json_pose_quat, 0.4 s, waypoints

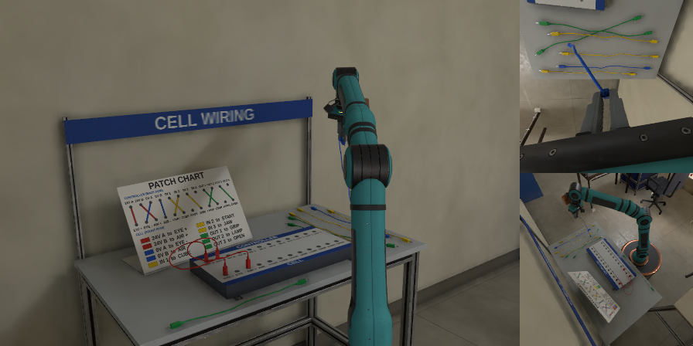R 613 -447 378, 15 -13 -98, 96 27 11, 11. Camera -681 878 694, 79 -57 -24, -59 -81 -2
{"arm": {"position": [0.613, -0.447, 0.378], "rotation": [0.100, 0.605, 0.790, -0.007], "gripper": 0.011}}

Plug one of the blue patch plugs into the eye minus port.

{"arm": {"position": [0.569, -0.408, 0.443], "rotation": [0.068, 0.807, 0.585, 0.048], "gripper": 0.000}}
